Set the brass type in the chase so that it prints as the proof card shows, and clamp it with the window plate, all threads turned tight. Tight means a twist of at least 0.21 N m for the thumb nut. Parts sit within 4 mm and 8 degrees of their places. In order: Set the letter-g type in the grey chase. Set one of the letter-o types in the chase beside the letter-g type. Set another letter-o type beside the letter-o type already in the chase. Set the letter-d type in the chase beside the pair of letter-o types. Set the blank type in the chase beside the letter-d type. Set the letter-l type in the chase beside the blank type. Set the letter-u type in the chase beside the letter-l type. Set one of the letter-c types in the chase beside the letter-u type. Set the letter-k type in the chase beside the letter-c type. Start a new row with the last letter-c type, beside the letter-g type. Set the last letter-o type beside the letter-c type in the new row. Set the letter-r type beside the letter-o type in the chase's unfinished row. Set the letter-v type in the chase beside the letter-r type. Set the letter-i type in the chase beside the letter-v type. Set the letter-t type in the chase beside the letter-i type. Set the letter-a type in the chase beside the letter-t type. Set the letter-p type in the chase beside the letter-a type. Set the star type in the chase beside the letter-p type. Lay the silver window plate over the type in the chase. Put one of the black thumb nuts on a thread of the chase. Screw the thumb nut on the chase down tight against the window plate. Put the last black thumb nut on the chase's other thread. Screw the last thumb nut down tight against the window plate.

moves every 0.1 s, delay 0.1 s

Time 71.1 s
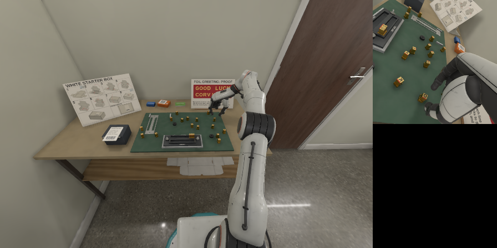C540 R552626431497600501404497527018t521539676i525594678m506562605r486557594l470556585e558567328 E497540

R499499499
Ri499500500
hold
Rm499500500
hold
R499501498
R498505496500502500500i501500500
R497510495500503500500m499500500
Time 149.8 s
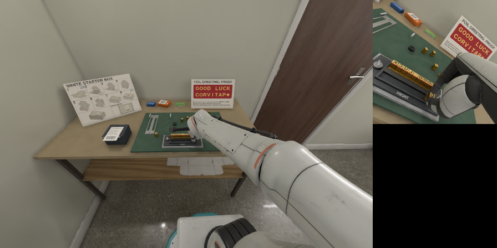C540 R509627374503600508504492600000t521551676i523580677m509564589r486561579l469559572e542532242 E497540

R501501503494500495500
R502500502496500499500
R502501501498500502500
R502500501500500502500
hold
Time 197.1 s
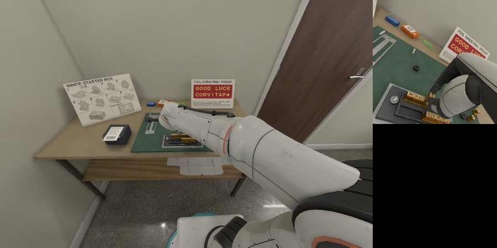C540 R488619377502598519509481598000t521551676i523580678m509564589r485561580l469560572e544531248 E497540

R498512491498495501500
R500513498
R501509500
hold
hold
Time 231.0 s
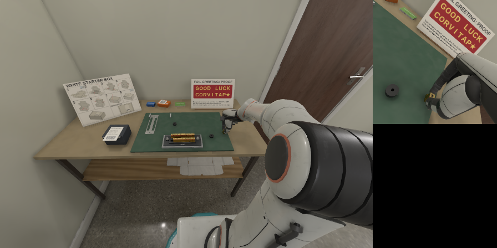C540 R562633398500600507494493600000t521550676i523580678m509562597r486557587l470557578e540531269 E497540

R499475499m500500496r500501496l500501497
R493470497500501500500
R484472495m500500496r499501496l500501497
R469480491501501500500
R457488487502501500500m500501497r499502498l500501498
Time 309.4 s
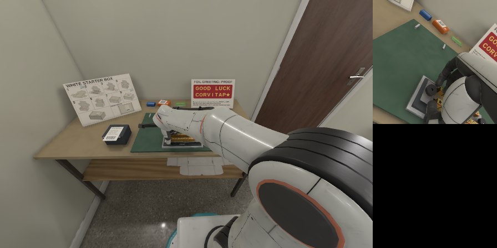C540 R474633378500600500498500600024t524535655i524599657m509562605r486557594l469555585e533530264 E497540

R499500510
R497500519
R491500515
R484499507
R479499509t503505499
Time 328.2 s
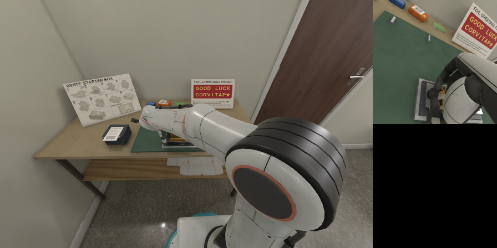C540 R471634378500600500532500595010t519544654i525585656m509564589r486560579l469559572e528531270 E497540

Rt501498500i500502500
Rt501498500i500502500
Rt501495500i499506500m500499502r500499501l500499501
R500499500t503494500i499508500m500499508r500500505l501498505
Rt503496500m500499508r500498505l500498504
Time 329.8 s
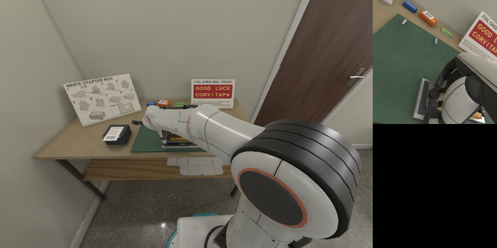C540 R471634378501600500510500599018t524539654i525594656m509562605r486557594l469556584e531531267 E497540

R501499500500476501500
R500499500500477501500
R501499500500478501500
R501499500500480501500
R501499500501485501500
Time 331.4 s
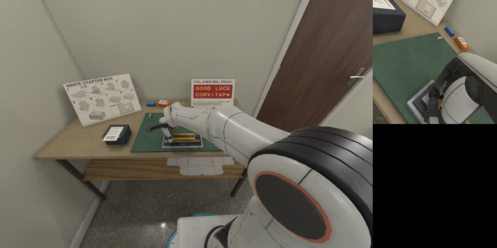C540 R471634379500600500462500593009t525544654i525587656m509561601r486557591l470556581e534531265 E497540

Ri503485493m500500495r500500496l501501497
Rt501514495r500500496l501501497
Rm500500496r500501496l500501497
Rm500500496r499501496l500501497
R500499499500503500500
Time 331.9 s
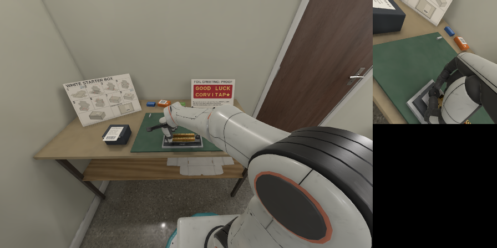C540 R471634379500600500462500593008t525545654i525587656m509562594r486558585l470558576e534531265 E497540

R500499499500508500500m500501496r499501496l500501497
R501499499500511500500
R501499499500512500500
R501499499501512500500m500501498r500502498l500501499
R501499500501512500500
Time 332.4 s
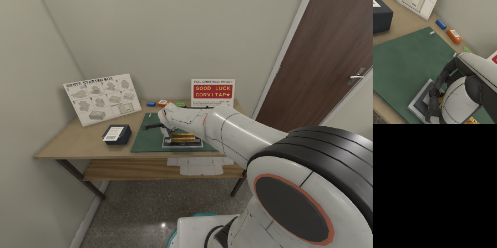C540 R471634379500600499481500598008t522545654i526586656m509563590r486559581l469559573e533531265 E497540

R501499500501513500500t504512495i502487494m500501499l500500499
R502499499500513499500t505508497i501492497m500501499r500502498l500500499
R502499499500509499500i501491497r500501499
R501499500500505500500t505510496i501490495
Rt505512495i501488494
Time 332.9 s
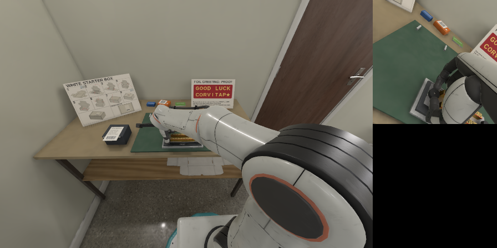C540 R471634379500600500499500600009t522545654i526586656m509564588r486561579l468560572e532531266 E497540

Rt505514494i502487493m500500501
R501499499
Rt506515494
hold
R501500498500500500500
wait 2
R501499499500507500500
R501499499500513500500
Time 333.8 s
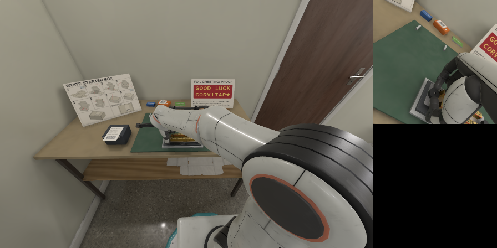C540 R471634379500600500499500600009t522545654i526586656m509564589r486561579l468560572e532531266 E497540

R501499498500516500500
R501500498500516500500
R501500498500516500500
R502500498500515500500
R501500499500510500500t510514494i502486494
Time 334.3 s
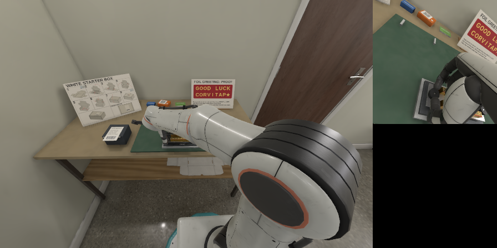C540 R471634378500600500527500596009t519545654i526586656m509564589r486561579l468560572e528531269 E497540

R501500499
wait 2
Rt506512495i501490496
Rt502504499i500497499
Rt500499500i500501500
Rt500498500
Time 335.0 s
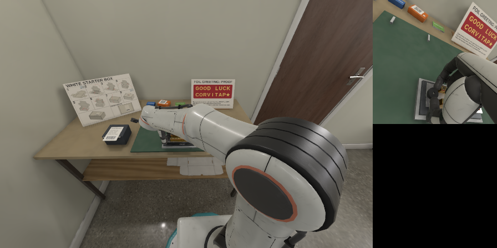C540 R471634378500600500533500595009t521545654i526586656m509564589r486561579l468560572e528531270 E497540

Rt501497500i500502500
Rt501497500i500502500
Rt501494501i499506500m500499502r500499502l500499502
Rt502496500i499506500m500499508l502496504
Rt502498500m500499508r500497509l501499505
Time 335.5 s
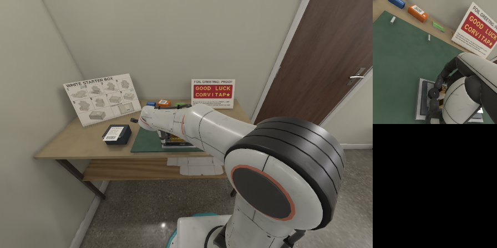C540 R471634378500600500533500594017t521539655i525592656m509564590r486560580l468559573e527531270 E497540

Rm500500509r500498506l500499506
Rm500499508r500496506l500499504
Rt501501500m500499507r500498505l500499503
Rl501500502
Rr500500503l501500502
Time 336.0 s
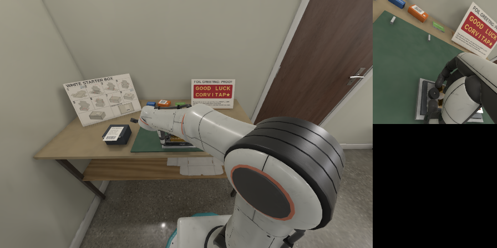C540 R471634378500600500533500594018t524539654i525595656m509562604r486556590l469556580e528532270 E497540

Rr500501502l501500502
R501499500500498500500r500501502l500500502
R501499500500490500500r500501502l500500502
R501499500500481500500
R501499500500477500500l501499501
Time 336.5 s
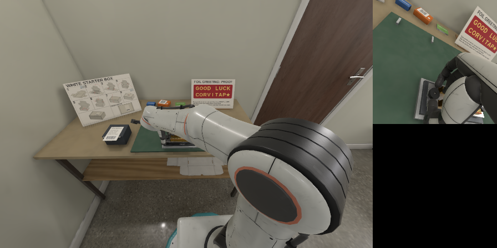C540 R471634378500600500519500598018t524539654i525595656m509562605r486557594l469556583e530531268 E497540

R501499500500476500500l501499501
R501499500500477500500
R501498500500477501500
R500498500500478501500
R500499500500480501500
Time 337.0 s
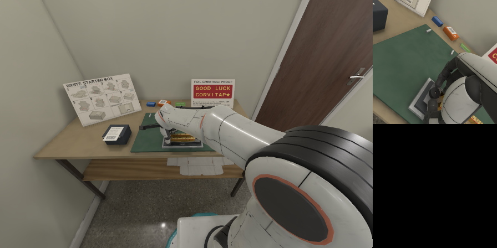C540 R471634378501600499475501597018t524539654i525595656m509562605r486557594l470556584e533531265 E497540

R501499500500485501500
hold
Rt500504500i500496500
hold
Rt500504500i500496500
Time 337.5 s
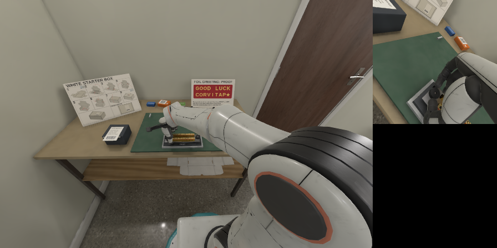C540 R471634379501600500462501593015t524541654i525593656m509562605r486557594l470556584e534531265 E497540

Ri500496500
Rt500502500i500496500
Rt500497500i500500501
Rt501504498i501495498m500500498r500500498l500500499
Rt501510496i502489495m500499495r500500496l500500496
Rt501512495i502487494r500500496l501501496
Rt500506498i501493497m500500495r500500496l501501496
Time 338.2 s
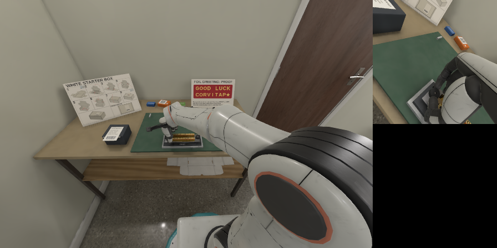C540 R471634379500600500462501593009t525545654i525588656m509562601r486557591l470556582e534531265 E497540

Rt500506497i501492496m500500495r500500496l501501496
Rt501508497i502491496r500500496
Rt501510496i502489495m500500496r500501496l500501497
Rt501512496i502488494m500500496r499501496l500501497
R501499499501503500500t501512495i502487493m500500496r499501496l500501497
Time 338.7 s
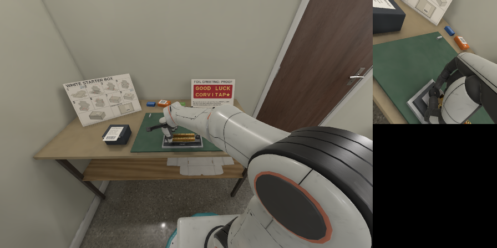C540 R471634379500600499463501593008t525545653i525588656m509562594r486557584l470558576e534531265 E497540

R501499499501508500500t501515495i503484493m500501496r499501496l500501497
R501499499500511500500
R501499499500512500500m500502498r500502498l500501498
R501499499500512500500
R501499499501512500500
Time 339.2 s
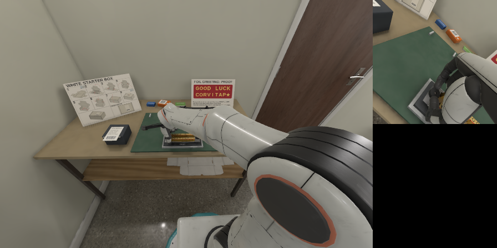C540 R471634378500600499482501598008t522546654i525587656m509564589r486559580l469559572e533531265 E497540

R502499500501512500500t504514494r499502499
R502499500500513500500
R502499499500510500500
hold
hold
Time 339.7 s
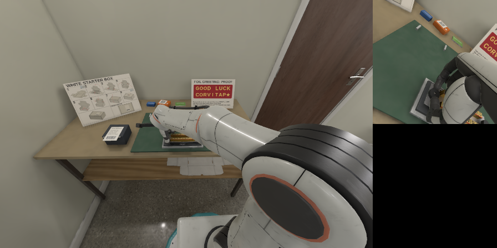C540 R471634378500600500499500600008t521546654i526587656m509564589r485561579l469559572e532531266 E497540

R501500499500501500500
R501499499500507500500t506515494i502486493
R502499499500512500500
R502500499500515500500
R501500499500515500500
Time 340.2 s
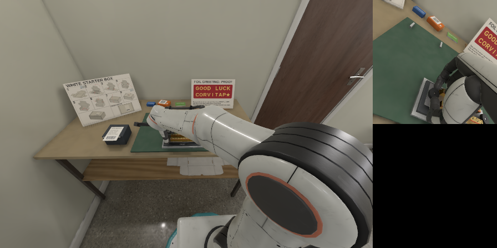C540 R471634378500600500514500599008t520546654i525586656m509564589r485561579l469559572e530531267 E497540

R501500499500515500500
R501500499500515500500t509515494i502486494
R501500499500510500500
hold
hold
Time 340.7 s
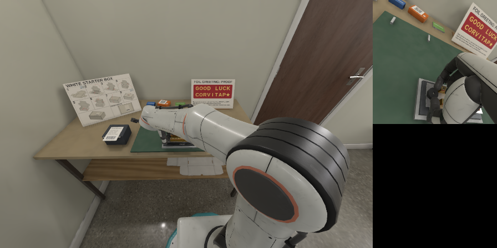C540 R471634378500600500532500595008t520545654i525585655m509564589r485561579l469559572e528531270 E497540

Rt507512495i502491496
Rt502504499i500497499
Rt500499500i500501500
Rt500498500
Rt501497500i500502500
Rt501497500i500502500
R500500499t501494500i499506500m500499502r500499502l500499502
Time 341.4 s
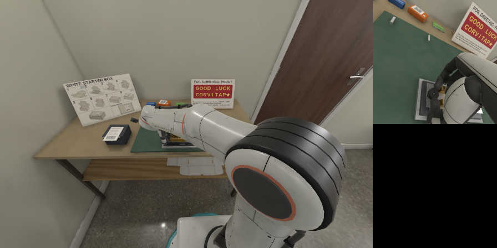C540 R471634378500600500533500594012t520543655i525588656m509564589r485561579l469559572e528531270 E497540

Rt502496500i499507500m500499508
Rt503498500i499505501m500499508r500497508l501497507
Rm499500509r500498506l501498504
Rt502500500m499500508l501498508
Rm500499507r500500503
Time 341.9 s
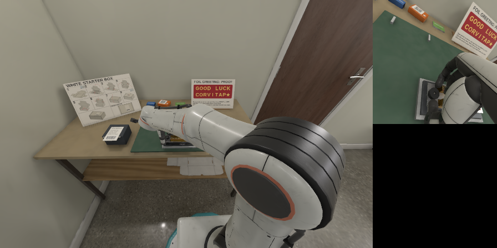C540 R471634378500600500533500594019t523539654i524595656m509562600r486558587l469556578e528532270 E497540

Rm500500503r500500503l501499506
Rm500500502r500500503l501500503
Rr500500503
R501499500500498500500t500497500i500503500r500500503
R501499500500490500500t500496500i500504500
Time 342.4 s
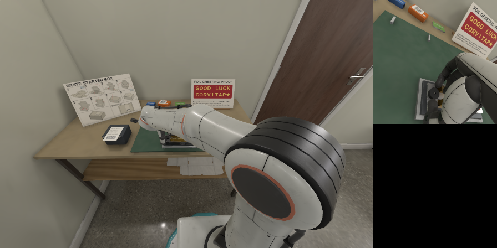C540 R471634378500600500532500595019t524538655i524595657m509562605r486558591l470555584e528531270 E497540

R501500500500481500500r500499502
R501499500500477500500
R501499500500478500500r500500501
R506499498500486501500
R511499498
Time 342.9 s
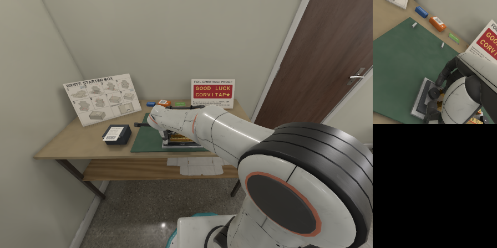C540 R471634378501600499499501600025t524534655i524599657m509562605r486557594l470556585e532531266 E497540

R507499508
R501500517
R491500515
R485499506
R487498503
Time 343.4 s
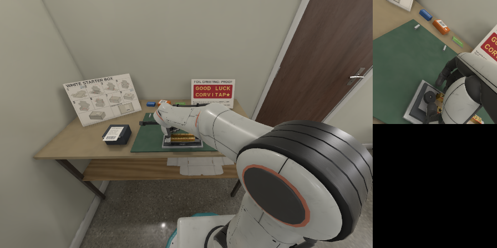C540 R471634383500600499497501600029t519530655i524599657m509562605r486557594l470556585e530531269 E497540

Rt507506499
Rt507507498
Rt508508498
R497499504t508509497
R490498509t508510497
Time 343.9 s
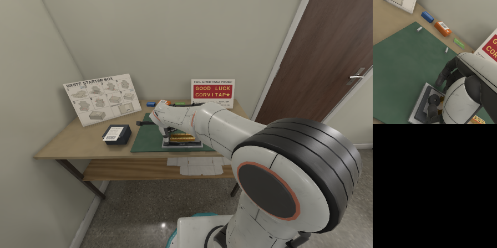C540 R469634383500600500497500600030t521529656i524599657m509562605r486557594l470556585e529531270 E497540

R483498511t507512497
R487498497t508514496
R497500479500501499500t504512496
R502499479t498499500
Rt496494502
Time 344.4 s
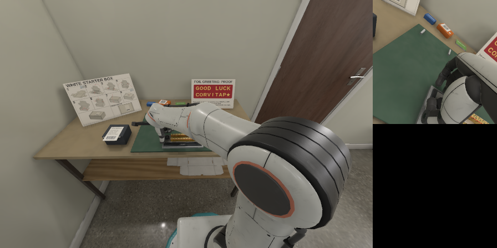C540 R465634379500600500497500600018t529541652i524599657m509562605r486557594l470556585e530531268 E497540

R501500499t495493502
hold
hold
R501497499
R501494499
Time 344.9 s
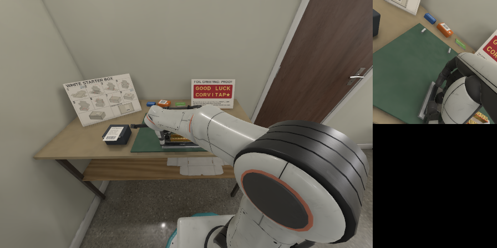C540 R465634378500600500497500600025t523534654i524599657m509562605r486557594l470556585e530531268 E497540

R501489500
R501486500
R501483499
R502483499
R509487500
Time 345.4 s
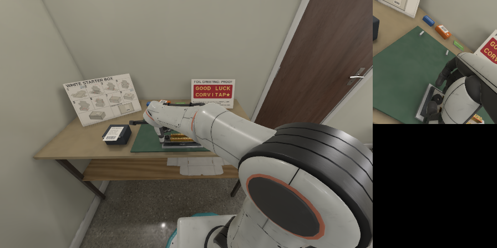C540 R465627378500600500498500600025t523534654i524599657m509562605r486557594l470556585e532531266 E497540

R519494500
R532498500
R542498500
R549499500
R551499500
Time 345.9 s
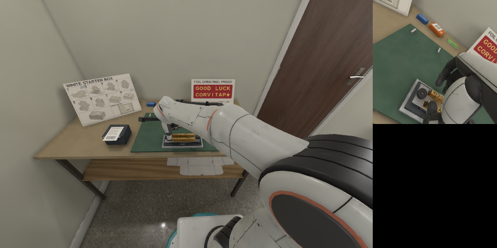C540 R478625378500600500497500600025t523534654i524599657m509562605r486557594l470556585e536530260 E497540

R551499500
R550499501
R550500501
R549503500
R545509500
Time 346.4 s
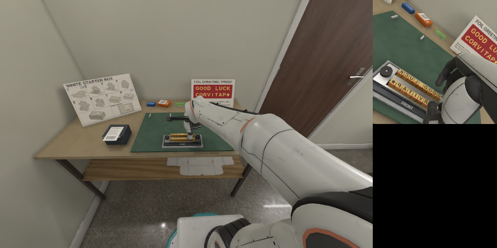C540 R508625379499600500497500600025t523534654i524599657m509562605r486557594l470556585e539531248 E497540

R538515501
R525519500
R511518500
R503511500
hold
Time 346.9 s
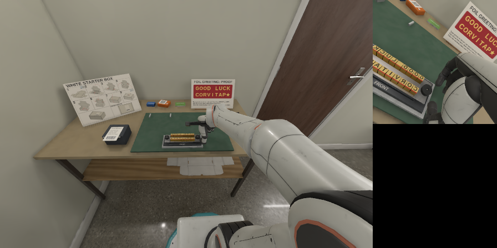C540 R522633379499600500497500600025t523534654i524599657m509562605r486557594l470556585e537531250 E497540

R501500499500500499500
hold
R500499501
R501500510
R501501519
